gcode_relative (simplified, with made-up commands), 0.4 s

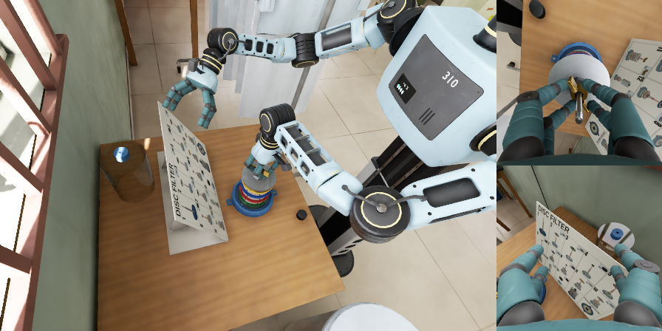R 645 -166 325, 51 60 -62, 76 -66 -1, 99, tips 19 -58 131, 19 58 131, -19 58 131, -19 -58 131. L 433 -43 192, 0 0 -100, 92 40 0, 16, tips 19 11 131, 19 -21 131, -19 -10 131, -19 20 131. Base. Camera 648 372 848, -22 -54 -81, -97 20 13

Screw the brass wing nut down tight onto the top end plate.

T1 G91 G1 X0.0 Y0.0 Z0.0 A0.0 B0.0 C0.0 S99.9
T2 G91 G1 X-0.2 Y-0.4 Z-0.6 A0.1 B0.1 C-46.4 S10.3
T2 M100 (thumb) 0.0 -3.6 0.0
T2 M100 (index) 0.0 1.1 0.1
T2 M100 (middle) 0.0 2.4 0.1
